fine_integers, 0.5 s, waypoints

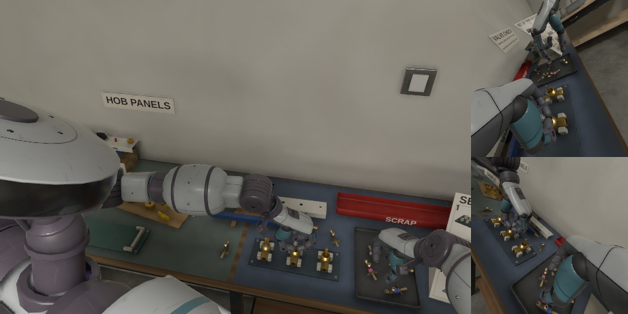R 689 -323 98, 3 12 -99, 70 70 11, 28, tips 21 24 153, 22 91 155, 9 54 93. L 652 -84 47, 1 -1 -100, -64 77 -1, 0, tips 24 -45 133, 28 -69 134, 9 -55 82. Base. Camera -62 -386 954, 66 47 -59, 56 -83 -3
68867,-32318,9774,-11841,-28825,-1922,2803,2108,2449,15344,2172,9146,15464,878,5438,9274,65235,-8438,4736,-10697,29479,-152,0,2420,-4474,13286,2759,-6867,13439,872,-5480,8226,0,0,0

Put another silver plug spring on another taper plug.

68877,-32322,9790,-11840,-28824,-1918,2745,2120,2534,15296,2157,9078,15458,875,5456,9283,65288,-8355,4736,-10700,29484,-150,1269,2411,-3495,13343,2587,-8141,13509,872,-5467,9269,1,2,1
